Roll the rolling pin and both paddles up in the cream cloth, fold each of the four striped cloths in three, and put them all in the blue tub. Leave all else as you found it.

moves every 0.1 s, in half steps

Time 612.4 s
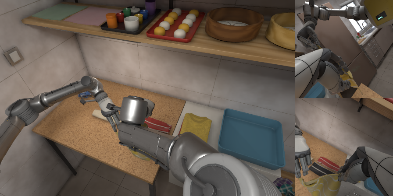C545 R484648371485598510542497591000t517542636i526553635m508550634r489546560e523569268 L449681387526590466444543571025t515470634i527429636m507429636r489456568e346650388

Rt503525491 L506496494t499504500i498496500m500496500r500501503
Rt503525491 Lm500501500r500501502
Rt503525491 Lt500499500
Rt503525491 Li500501500
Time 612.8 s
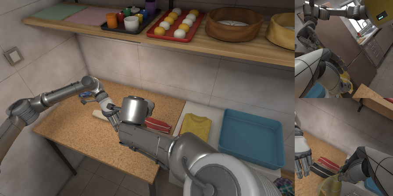C545 R484648371485598510542497591000t517542636i526553635m508550634r489546560e523569268 L450681387526590466444543571033t515474634i525425636m507425635r489457571e347650388

Rt503525491
Rt503525491
Rt503525491
Rt503525491
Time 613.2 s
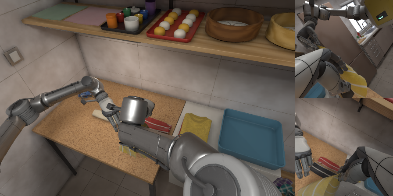C545 R484648371485598510542497591000t517542636i526553635m508550634r489546560e523569268 L450681387526590466445543571032t515474634i525425636m507425635r489457571e347650388

Rt503525491
Rt503525491
Rt503525491
Rt503525491
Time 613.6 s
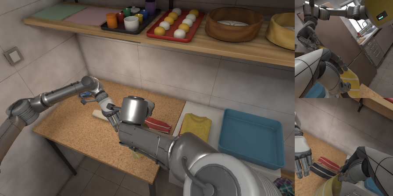C545 R484648371485598510542497591000t517542636i526553635m508550634r489546560e523569268 L450681387526590466444543571032t515474634i525425636m507425635r489457571e347650388

Rt503525491
Rt503525491
Rt503525491
Rt503525491
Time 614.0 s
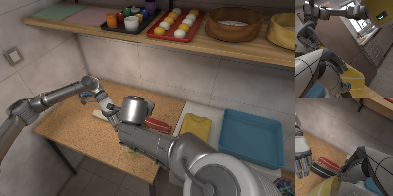C545 R484648371485598510542497591000t517542636i526553635m508550634r489546560e523569268 L450681387526590466444543571032t515474634i525425636m507425635r489457571e347650388

Rt503525491
Rt503525491
Rt503525491
Rt503525491
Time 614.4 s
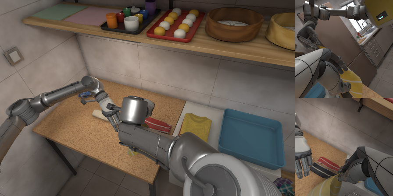C545 R484648371485598510542497591000t517542636i526553635m508550634r489546560e523569268 L450681387526590466445543571032t515474634i525425636m507425635r489457571e347650388

Rt503525491
Rt503525491
Rt503525491
Rt503525491 L497496499500498500500
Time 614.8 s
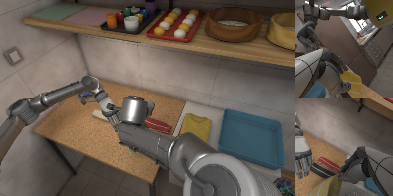C545 R484648371485598510542497591000t517542636i526553635m508550634r489546560e523569268 L450681387526590466444543571032t515474634i525425636m507425635r489457571e347650388

Rt503525491 L489496504498494504500
Rt503525491 L476494511494488506500
Rt503525491 L464492518492482509500
Rt503525491 L458492524490478510500
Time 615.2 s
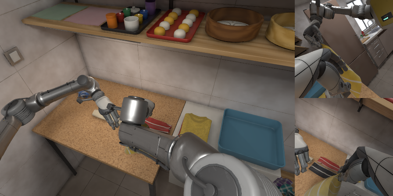C545 R484648371485598510542497591000t517542636i526553635m508550634r489546560e523569268 L446680389526590464437543565032t515474634i525425636m507425635r489457571e342649388

Rt503525491 L462494522486474512500e461486497
Rt503525491 L469498515482472513500
Rt503525491 L475500512480472514500
Rt503525491 L478504510480472514500
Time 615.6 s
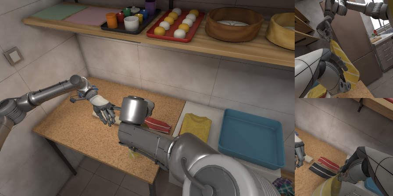C545 R484648371485598510542497591000t517542636i526553635m508550634r489546560e523570268 L439680393525587458421543543032t515474634i525425636m507425635r489457571e333647387

Rt503525491 L479508507478472515500
Rt503525491 L481510506478472515500
Rt503525491 L482510508478472515500
Rt503525491 L485510506478474515500
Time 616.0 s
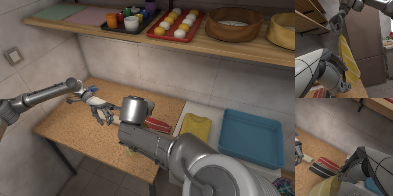C545 R484648371485598510542497591000t517542636i526553635m508550634r489546560e523570268 L435682395525582449410539519032t515474634i525425636m507425635r489457571e326646385

Rt503525491 L487512505479474512500
Rt503525491 L489514504479472512500
Rt503525491 L489516504479472512500
Rt503525491 L490514503479472512500e476510490
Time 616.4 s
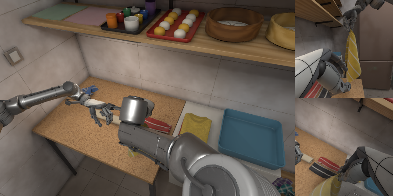C545 R484648371485598510542497591000t517542636i526553635m508550634r489546560e523570268 L433685396529576442405532496032t515474634i525425636m507425635r489457571e321646383

Rt503525491 L491514500479472512500
Rt503525491 L495514498480472509500
Rt503525491 L496512498482472508500
Rt503525491 L496512498482472505500
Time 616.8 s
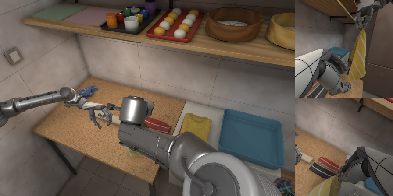C545 R484648371485598510542497591000t517542636i526553635m508550634r489546560e523569268 L432687396536570438407523473032t515474634i525425636m507425635r489457571e315646381

Rt503525491 L496512498481472504500
Rt503525491 L496514498480472502500
Rt503525491 L498514497482470501500
Rt503525491 L498514497481470499500
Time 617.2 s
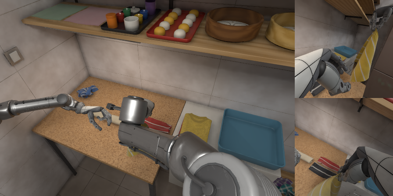C545 R484648371485598510542497591000t517542636i526553635m508550634r489546560e523569268 L432690396548562437414517451032t515474634i525425636m507425635r489457571e310645379

Rt503525491 L497514495482470496500
Rt503525491 L497514495481470495500
Rt503525491 L496516493480470493500
Rt503525491 L498516492479468491500
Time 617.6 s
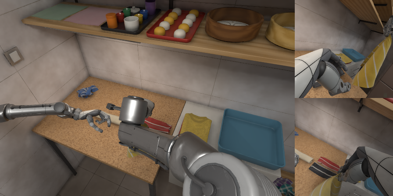C545 R484648371485598510542497591000t517542636i526553635m508550634r489546560e523569268 L432693396561552440426512434032t515474634i525425636m507425635r489457571e305644377

Rt503525491 L498518492481468490500
Rt503525491 L500518491482468489500
Rt503525491 L500518491481468488500
Rt503525491 L501518490481468488500
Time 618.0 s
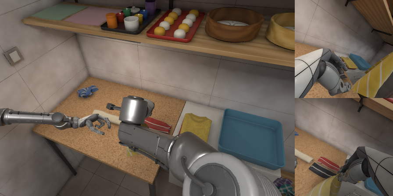C545 R484648371485598510542497591000t517542636i526553635m508550634r489546560e523569268 L432697395580537452446506416032t515474634i525425636m507425635r489457571e303645375

Rt503525491 L503516489483470487500e501510502
Rt503525491 L503514489486474487500e504514502
Rt503525491 L503510489490478490500e505520502
Rt503525491 L502508492492484493500e505518502
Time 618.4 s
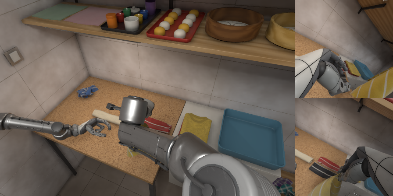C545 R484648371485598510542497591000t517542636i526553635m508550634r489546560e523569268 L433699394590526464463501407032t515474634i525425636m507425635r489457571e303647375

Rt503525491 L502504495495490496500
Rt503525491
Rt503525491
Rt503525491
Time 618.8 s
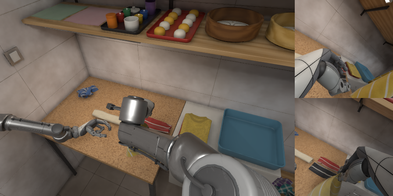C545 R484648371485598510542497591000t517542636i526553635m508550634r489546560e523569268 L433700394591524466465500406032t515474634i525425636m507425635r489457571e303648375

Rt503525491
Rt503525491
Rt503525491
Rt503525491
Rt503525491
Rt503525491
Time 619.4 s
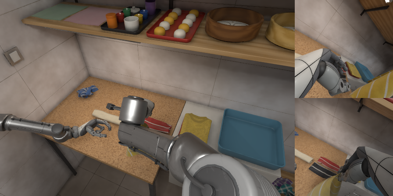C545 R484648371485598510542497591000t517542636i526553635m508550634r489546560e523569268 L433700394591524466465500406032t515474634i525425636m507425635r489457571e303648375

Rt503525491
Rt503525491
Rt503525491
Rt503525491
Rt503525491
Rt503525491
R501498497500502500500t503525491
R499498498498506501500t503525491
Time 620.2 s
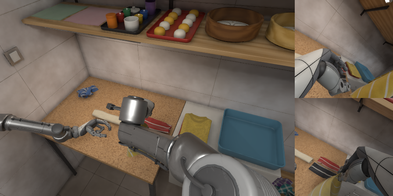C545 R484648371485598510542497591000t517542636i526553635m508550634r489546560e523569268 L433700394591524466465500406032t515474634i525425636m507425635r489457571e303648375

R498498501497512502500t503525491
R499498503496516500500t503525491
R498498504494520501500t503525491
R498498505492522502500t503525491
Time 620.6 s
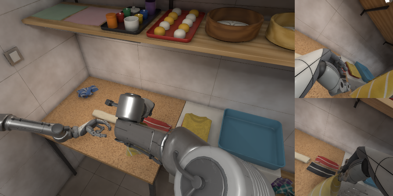C545 R484648372485599508552501586000t517542636i526553635m508550634r489546560e520567271 L433700394591524466465500406032t515474634i525425636m507425635r489457571e303648375

R498498505490524503500t503525491
R498498505490526503500t503525491
R498498505492526502500t503524491e465484531
R498500504492526502500t503524491
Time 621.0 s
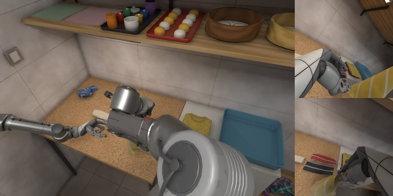C545 R483648373484599505564507576000t517542636i526553635m508550634r489546560e513564276 L433700394591524466465500406032t515474634i525425636m507425635r489457571e303648375

R498498505492526502500t503524491
R498498505490524503500t503524491
R498498505490524503500t503524491
R500498504492526502500t503524491
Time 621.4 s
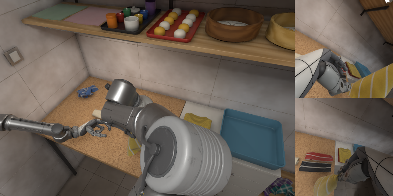C545 R483648375482598501578514561000t517542636i526553635m508550634r489546560e508563281 L433700394591524466465500406032t515474634i525425636m507425635r489457571e303648375

R500498504492526502500t503524491
R498498504492526502500t503524491
R498498505490524503500t503524491
R498498505490524503500t503524491e470500533
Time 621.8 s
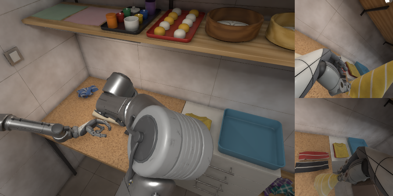C545 R482648376480598499587518546000t517542636i526553635m508550634r489546560e503562287 L433700394591524466465500406032t515474634i525425636m507425635r489457571e303648375

R500498504490526503500t503524491
R500498504492526502500t503524491
R500498504492524502500t503524491
R500500504492524502500t503524491
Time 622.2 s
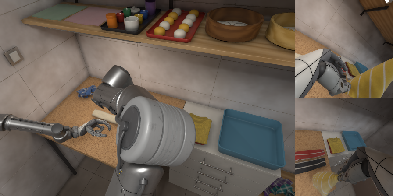C545 R482648378477597496594523527000t517542636i526554635m508549634r489546560e498562292 L433700394591524466465500406032t515474634i525425636m507425635r489457571e303648375

R500500504490526503500t503524491
R500500504490526503500t503524491
R500498504492526502500t503524491
R500498504492524502500t503524491
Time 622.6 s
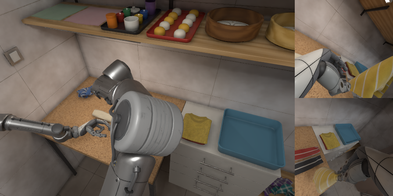C545 R482648379474596495596526509000t517542636i526554635m508549634r489546560e494564297 L433700394591524466465500406032t515474634i525425636m507425635r489457571e303648375

R500498504490524503500t503524491
R502500503490524503500t503524491
R502500503492524502500t503524491
R499498503493522504500t503524491e481514527
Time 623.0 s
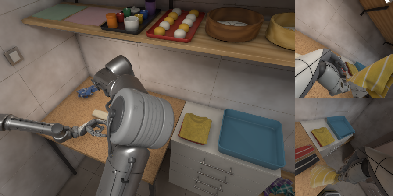C545 R481648381471595493595528489000t517542636i526554635m508549634r489546560e491567302 L433700394591524466465500406032t515474634i525425636m507425635r489457571e303648375

R499498503495520503500t503524491
R501498502494516501500t503524491
R502500499496510500500t503524491
Rt503524491
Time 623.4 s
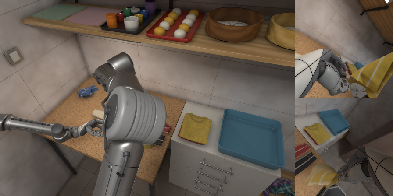C545 R481648382469595493593529476000t517543636i526554636m507549634r489546560e488568306 L433700394591524466465500406032t515474634i525425636m507425635r489457571e303648375

Rt503524491
Rt503524491
Rt503524491
Rt503524491
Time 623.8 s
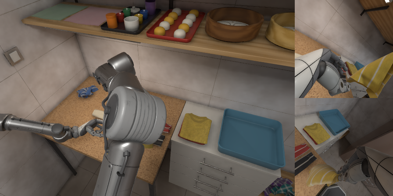C545 R481648382469595493593529476000t517543636i526554636m507549634r489546560e488568306 L433700394591524466465500406032t515474634i525425636m507425635r489457571e303648375

Rt503524491
Rt503524491
Rt503524491
Rt503524491
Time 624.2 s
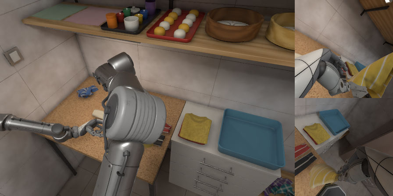C545 R481648382469595493593529476000t517543636i526554636m507549634r489546560e488568306 L433700394591524466465500406032t515474634i525425636m507425635r489457571e303648375

Rt503524491
Rt503524491
Rt503524491
R504498495t503524491
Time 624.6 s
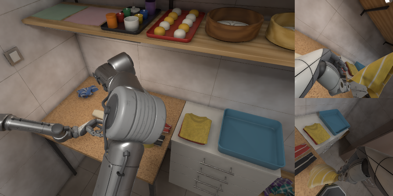C545 R481648382469595493593529476000t517543636i526554636m507549634r489546560e488568306 L433700394591524466465500406032t515474634i525425636m507425635r489457571e303648375

Rt503524491
Rt503524491
Rt503524491
Rt503524491
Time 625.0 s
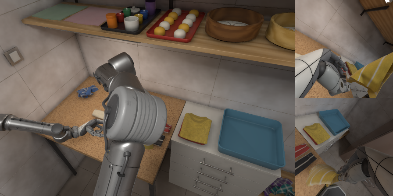C545 R481648382469595493593529476000t517543636i526554636m507549634r489546560e488568306 L433700394591524466465500406032t515474634i525425636m507425635r489457571e303648375

Rt503524491
Rt503524491
Rt503524491
Rt503524491
